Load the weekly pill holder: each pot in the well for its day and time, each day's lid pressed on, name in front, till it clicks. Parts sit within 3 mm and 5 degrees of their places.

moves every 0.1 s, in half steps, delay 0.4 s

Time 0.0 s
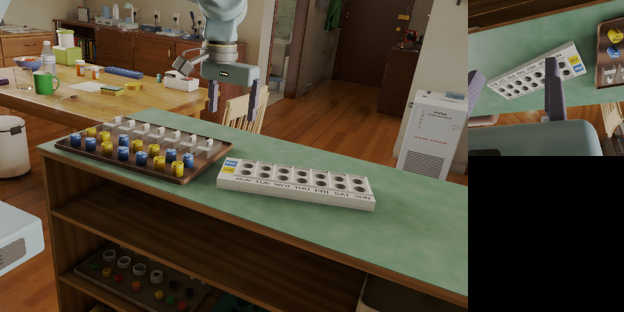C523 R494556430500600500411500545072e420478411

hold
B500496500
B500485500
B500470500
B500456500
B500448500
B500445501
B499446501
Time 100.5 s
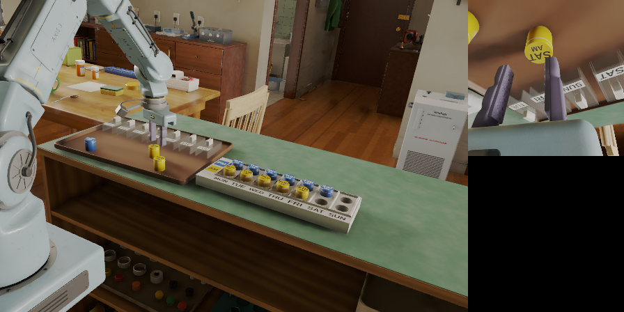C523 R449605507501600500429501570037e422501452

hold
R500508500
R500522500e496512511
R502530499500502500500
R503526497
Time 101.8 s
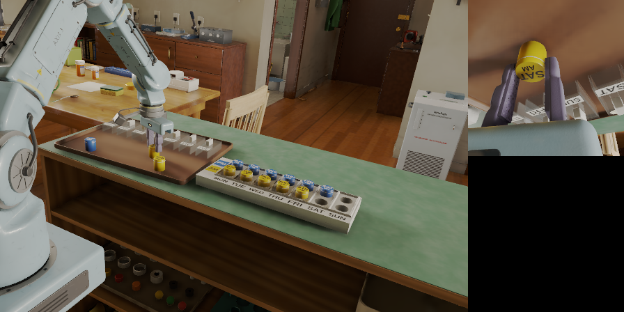C523 R448611508500600500429500571029e421504455

R503484497501498502500
R510464494501496502500
R535450480500496500500
R563448463499494498500
R584458450500492500500
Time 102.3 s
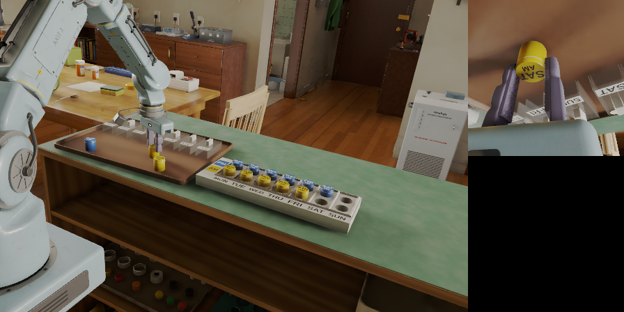C523 R448611508500600500429500571029e421504455

R590474448500492500500
R596486445500492500500
R597494444500494500500
R597498444500494500500
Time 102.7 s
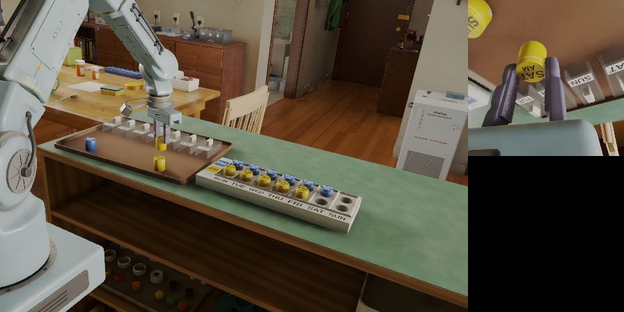C523 R456601503500600500427500568029e425498449

R596500445499492498500
R593500445499492498500
R594500444500494500500
R597500444500494500500
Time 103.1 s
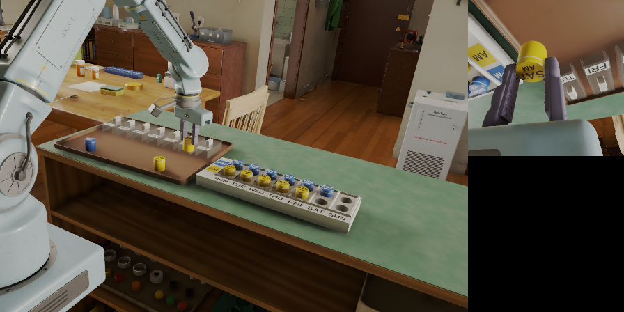C523 R476598492500600500423500564029e437495443

R597500444500492500500
R596500445500492500500
R593500445500494500500e554520479
R594500444500494500500
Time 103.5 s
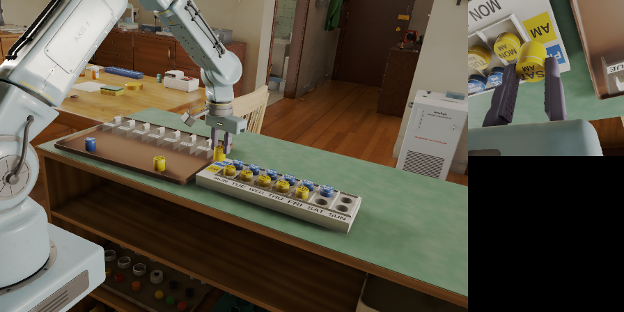C523 R498598480500600500419500559029e450496437

R594500444500492497500
R599500443500492497500
R596500445500494500500
R593500445500494500500
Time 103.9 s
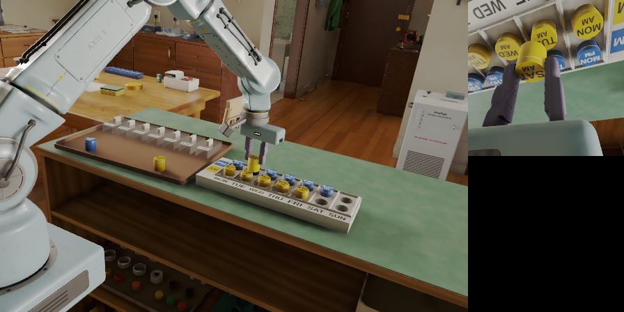C523 R519598468499600500416500555029e463500432

R586502449500492500500
R565506462
R541510477500498500500
R518506490
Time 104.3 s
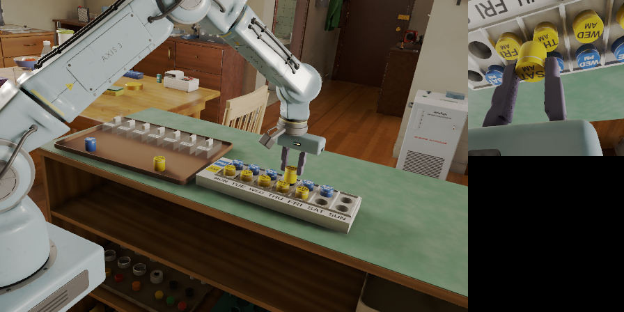C523 R541598456500600500413500550029e477506426

hold
hold
hold
R501518502
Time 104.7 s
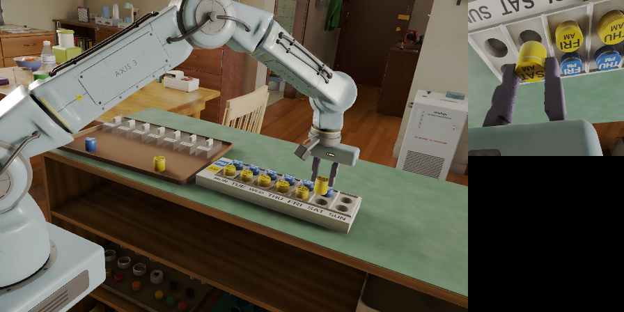C523 R555599448500600500411500546029e487514421

R501534502
R500536500
R500528500
R500524500
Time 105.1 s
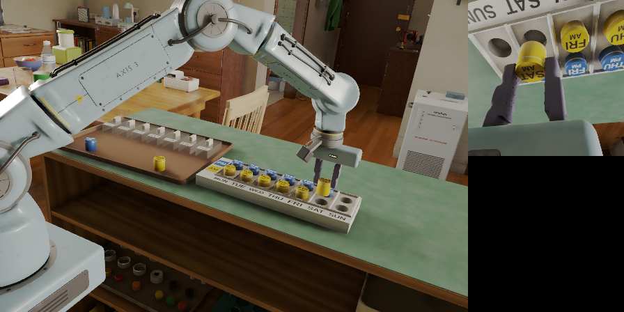C523 R556599447500600500411500546029e487514420

R500522500
R500512500
hold
hold
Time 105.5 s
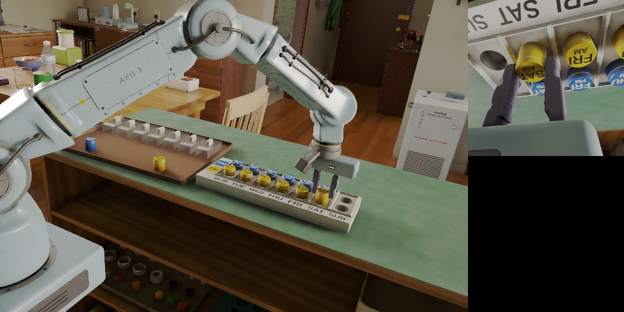C523 R556607448500600500411500546029e489518421

R500502500500498500510
R500502500500498500508
hold
hold
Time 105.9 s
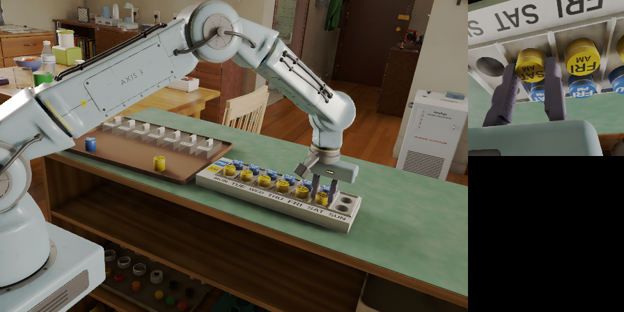C523 R556609447500600500411500546029e489519422

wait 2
R498482501
R491468505
R461468516500498500500
R430478529500494500500
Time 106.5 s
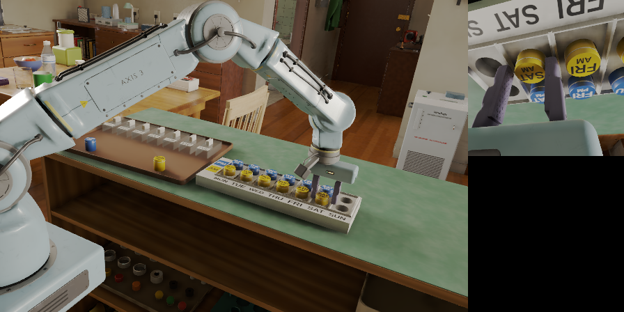C523 R556609447500600500411500546037e489519422

R410486539500492500500
R404496539500492500500
R402502540500492500500
R400502540500490500500
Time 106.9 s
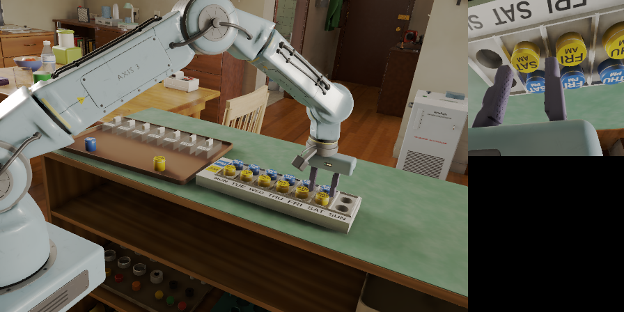C523 R552604449500600500411500545037e486514422

R401502542500490500500
R402502540500492500500e443472526
R401502542498492501500
R400502540498492501500
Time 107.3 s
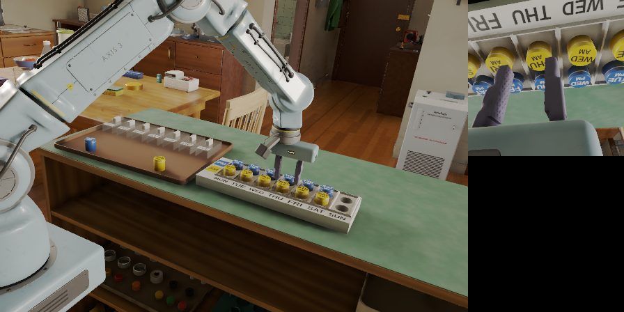C523 R531602457500600500408500539037e474503426

R402502540500490500500
R401502542501490502500
R401502542501492502500
R402502540500492500500
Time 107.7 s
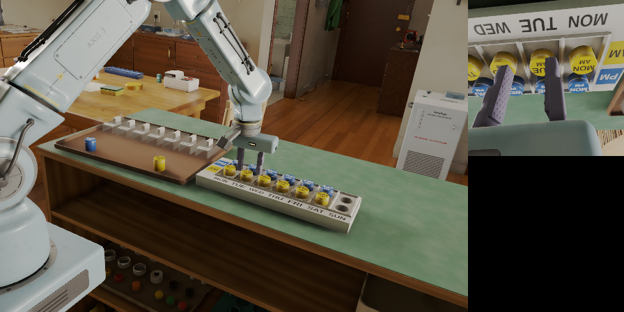C523 R509603466500600500406500533037e461496431

R401502542500492500500
R401502542500492500500
R402502540500490500500
R402502540498490501500
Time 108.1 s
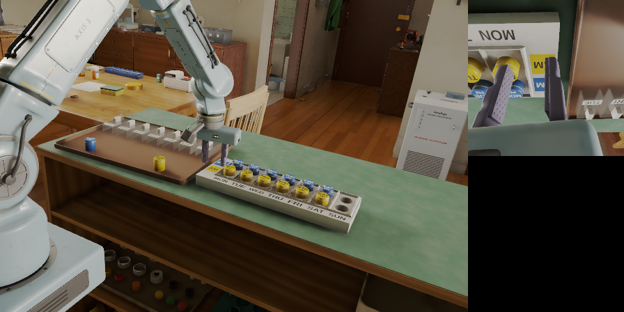C523 R487603474500600500404500527037e449492434

R400502540498492501500
R400502540500492500500
R400502540500490500500
R402504540501490502500
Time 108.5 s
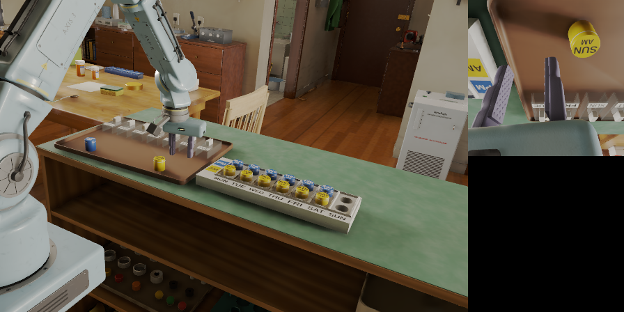C523 R465604483500600500402500520037e437491438

R402502540501492502500
R401502542500492500500
R400502540500490500500
R402502540500490500500e441516517
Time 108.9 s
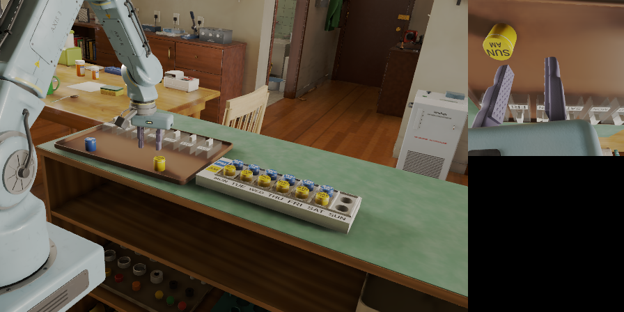C523 R443604491500600500401500513037e425491442

R402502540500492500500e439520516
R408502538500492500500e449520515
R432502528e462516512
R458500518501496502500
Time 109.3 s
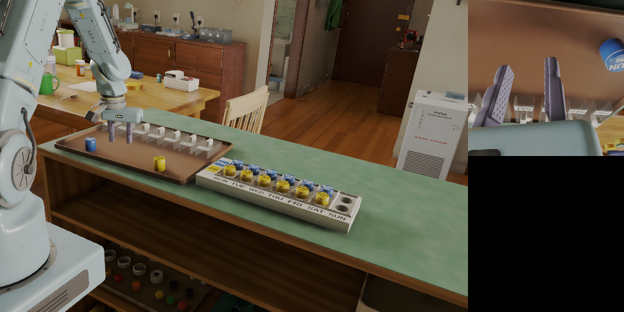C523 R421605500500600500400500506037e413493446

R481500509
R494500502
hold
hold
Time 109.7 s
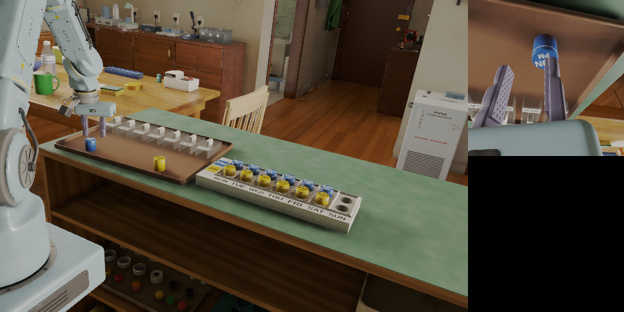C523 R402605507500600500400500501037e401497449

R500516500
R500528500
R501530502
R504522502500502500489
R506512500
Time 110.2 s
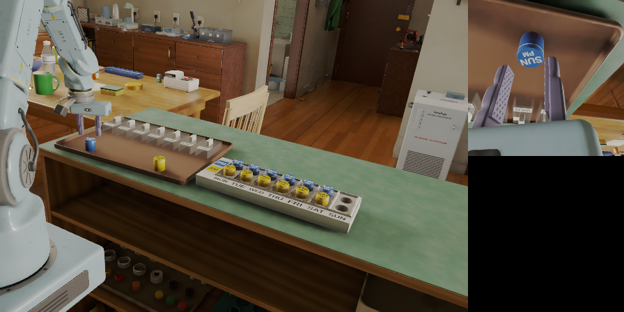C523 R399605508500600500400500500037e400498449

R504504499
hold
hold
R500500500500500500496
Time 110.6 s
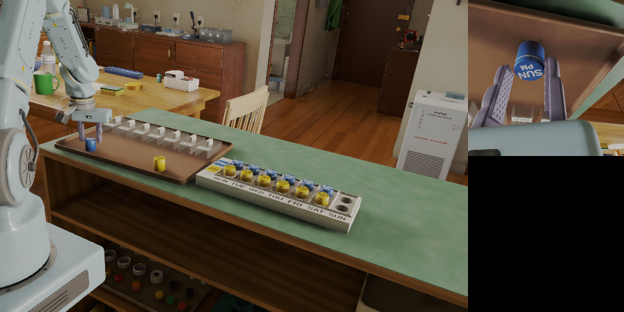C523 R399611509500600500400500500036e400501452

hold
hold
R503484500
R510464496500502500500
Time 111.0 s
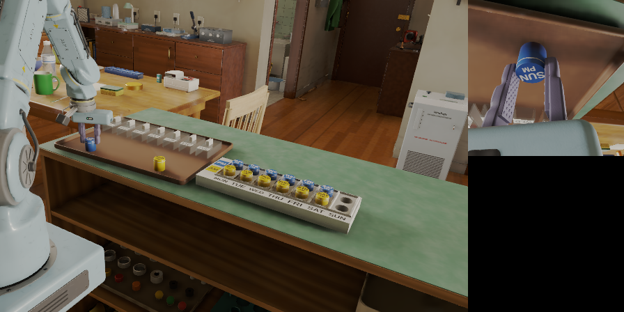C523 R400611508500600500400500500029e400501452

R538450485500506500500
R568448478500508500500
R588458470500508500500
R596476467499508498500
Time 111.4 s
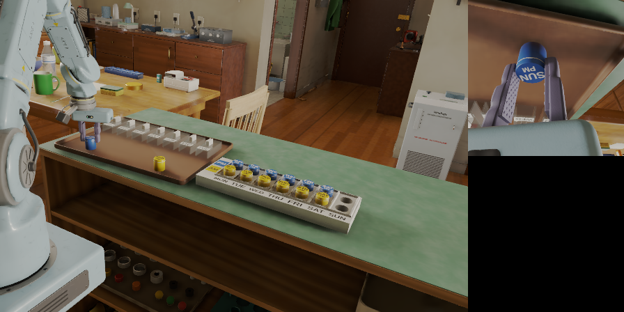C523 R400609508500600500400500501029e401500452

R602488464499508498500
R602492464500508500500
R602496464500508500500
R602500464500508500500
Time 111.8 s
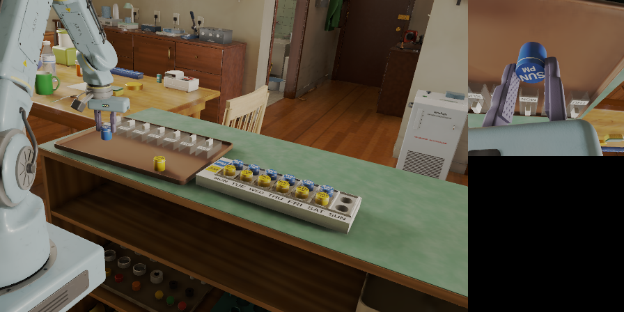C523 R416599503500600501400500506029e408493445

R602500464500508500500
R602500464500508500500
R602500464499508498500
R604500464499508498500
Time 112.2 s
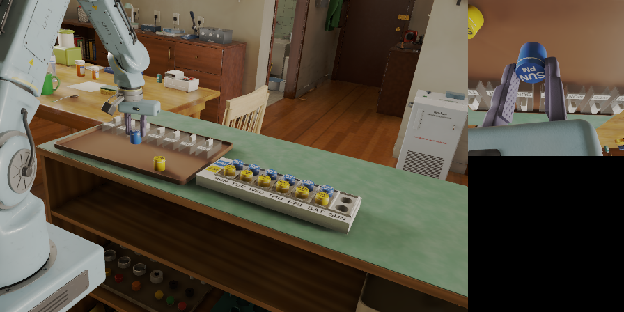C523 R439598496500600500401500513029e419490441

R603500463500508500500e550506491
R603500463500508500500e550508491
R602500464500506500500e552512489
R604500464500506500500
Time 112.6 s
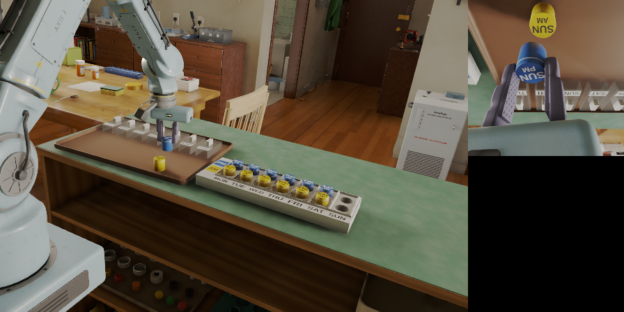C523 R461598488500600500402500519029e432489438

R602500464500508500500
R602500464500508500500
R602500464502508499500
R604500464500508497500
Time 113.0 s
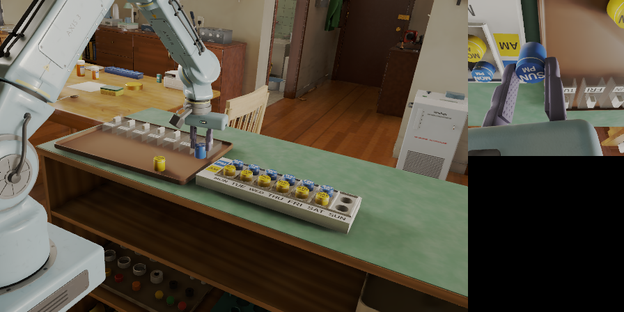C523 R484598481500600500403500524029e443491436

R600500466499508498500
R602500464500508500500
R605500462500508500500
R603500463500508500500
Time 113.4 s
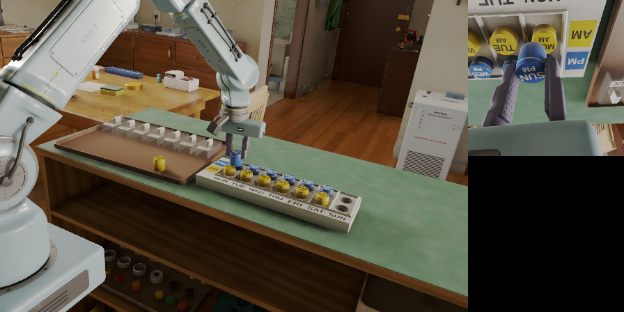C523 R507598473500600500405500530029e456496433

R600500466500508500500
R602500464502508499500
R602502464502508499500
R600502466500508500500
